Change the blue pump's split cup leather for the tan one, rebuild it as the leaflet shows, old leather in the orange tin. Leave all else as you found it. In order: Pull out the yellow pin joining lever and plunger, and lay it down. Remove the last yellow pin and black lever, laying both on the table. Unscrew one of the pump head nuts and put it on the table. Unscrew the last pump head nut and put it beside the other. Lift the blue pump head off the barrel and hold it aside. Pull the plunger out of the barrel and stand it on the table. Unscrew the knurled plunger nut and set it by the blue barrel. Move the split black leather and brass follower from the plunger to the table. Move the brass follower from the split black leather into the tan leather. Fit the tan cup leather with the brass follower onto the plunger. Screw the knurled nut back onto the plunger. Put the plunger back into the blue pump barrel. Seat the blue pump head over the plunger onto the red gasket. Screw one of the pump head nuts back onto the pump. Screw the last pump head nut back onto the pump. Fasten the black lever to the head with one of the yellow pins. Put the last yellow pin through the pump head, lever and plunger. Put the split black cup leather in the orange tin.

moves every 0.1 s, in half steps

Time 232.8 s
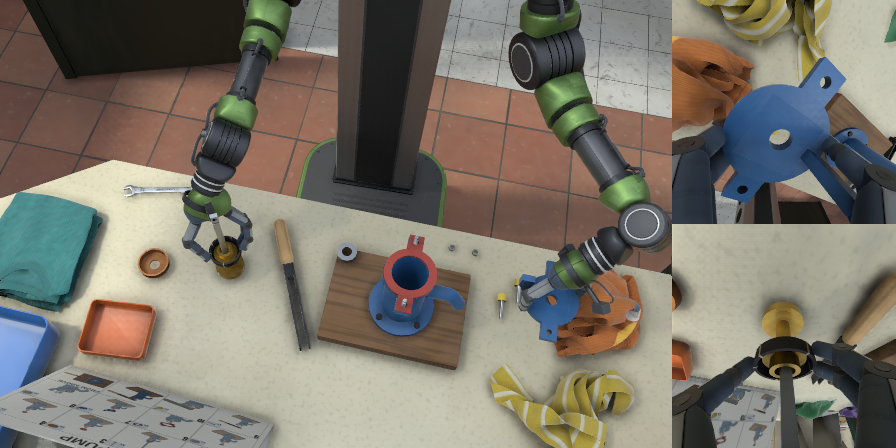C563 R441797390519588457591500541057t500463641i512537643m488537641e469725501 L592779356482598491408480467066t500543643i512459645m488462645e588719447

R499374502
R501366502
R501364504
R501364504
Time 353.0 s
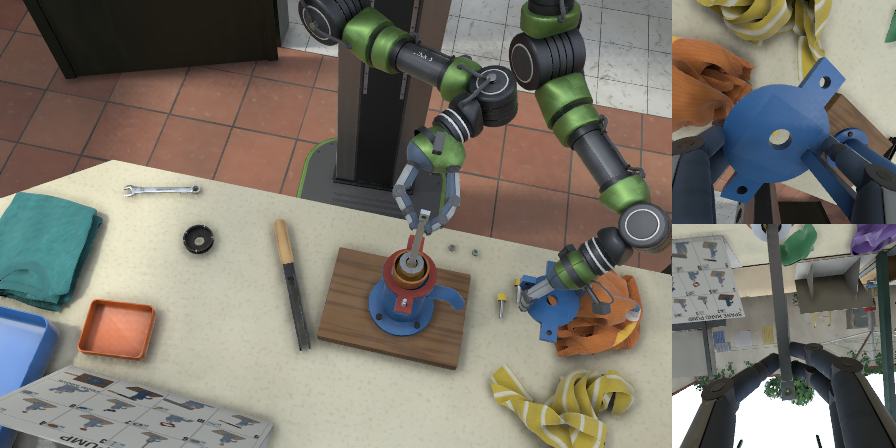C563 R530723366478528406597499477006t500489644i512512646m488512647e496717473 L593779356481598491408480467066t500543643i512459645m488462644e588719448

R497512505
R497512505
R499510504
R499510504
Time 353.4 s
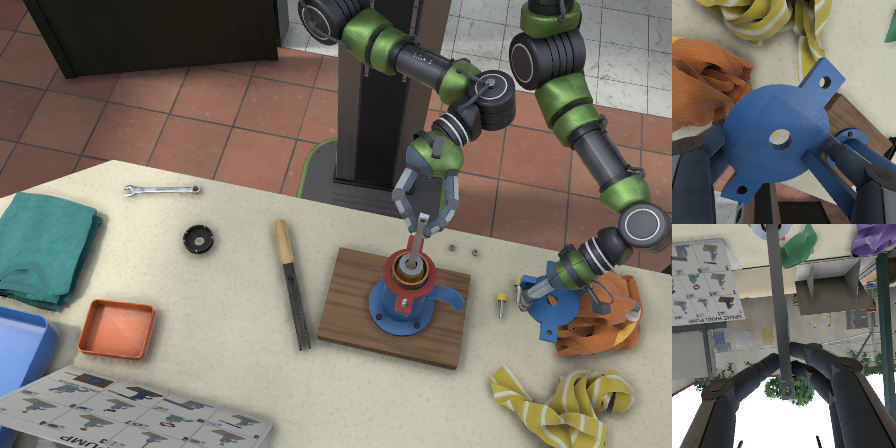C563 R530726366478528406597499477006t500489644i512512646m488512647e496717473 L593779356481598491408480467066t500543643i512459645m488462644e588719448

R499510504
R497510505
R497510505
R497512505
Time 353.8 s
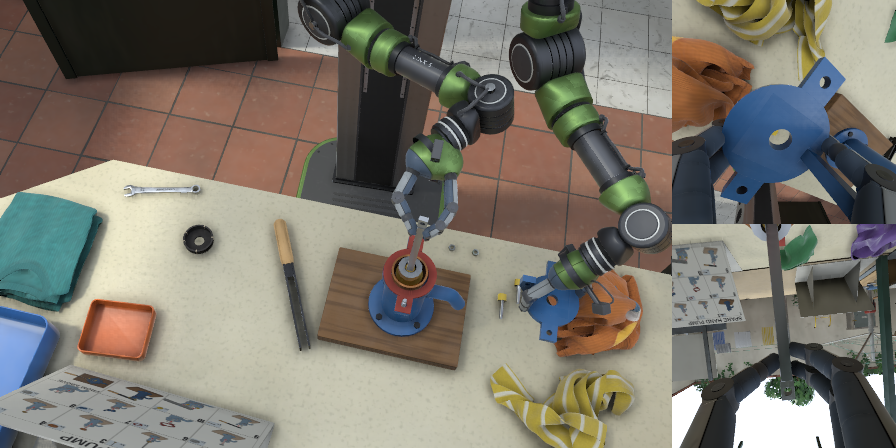C563 R530728366478528406597499477006t500489644i512512646m488512647e496717473 L593779356481598491408480467066t500543643i512459645m488462644e588719448

R497512505
hold
hold
hold
hold
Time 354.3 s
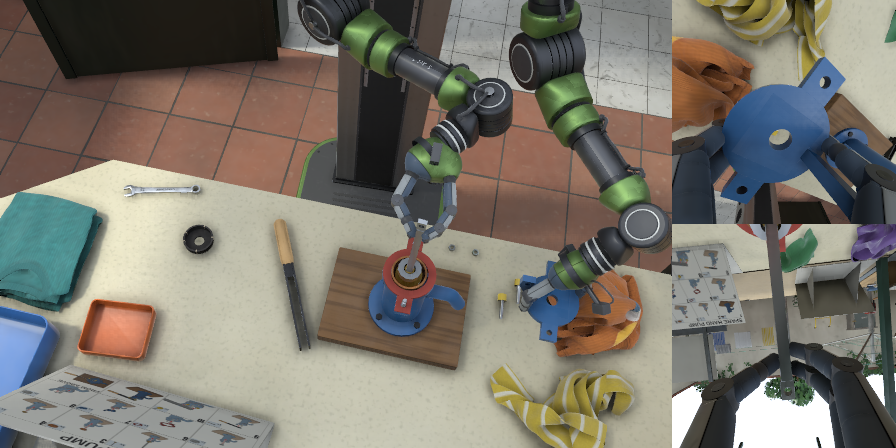C563 R530730366478528406597499477006t500489644i512512646m488512647e495717473 L593779356481598491408480467066t500543643i512459645m488462644e588719448

R497514505
R497534505500498500500
R497558505500496500500
R497570505500494500500t500520491m500477488
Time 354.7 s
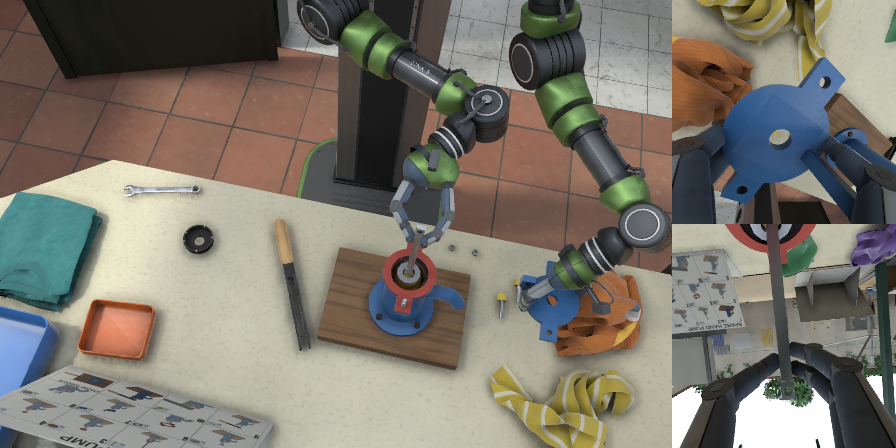C563 R530736366479528406598499478006t500489644i512512646m488512647e495717473 L593779356481598491408480467066t500543643i512459645m488462644e588719448

R497576505500492500500
R498578507500492500500
R498580507500492500500
R498578507500492500500
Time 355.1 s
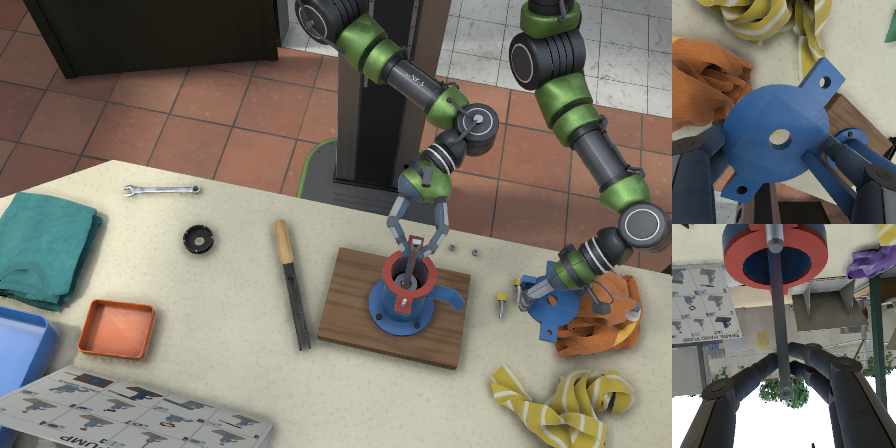C563 R530749366483528405598500482006t500488645i512511646m488511646e494718474 L593779356481598491408480467066t500543643i512459645m488462644e588719448

R497574505
R497568505499494498500
R497552505
R499540504t500517493i500483492m500483492 L497492503
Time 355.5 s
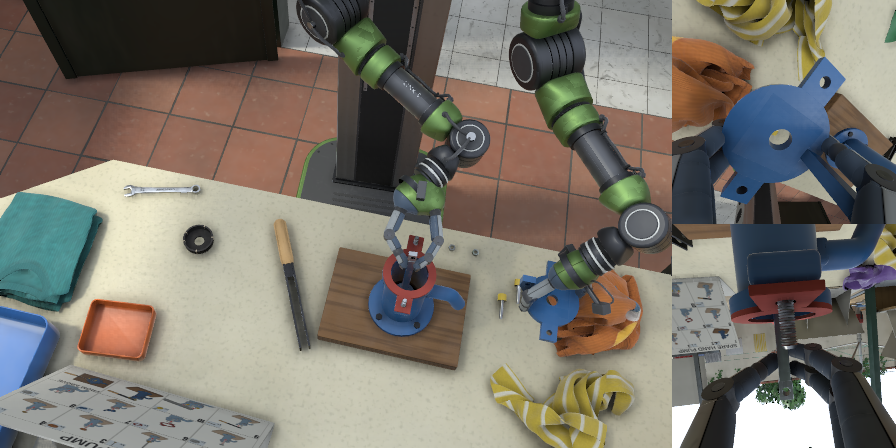C563 R530760366486528405599499485006t500488645i512511646m488511646e495717473 L593779356481598491408480467066t500543643i512459645m488462644e588719448

R499522504500498500500t500506498i500494498m500494498 L493482504
Rt500499500i500501500m500501500 L487468506
Rt500498500i500502500m500502500 L473438508
Rt500497500i500503500m500503500 L457410510
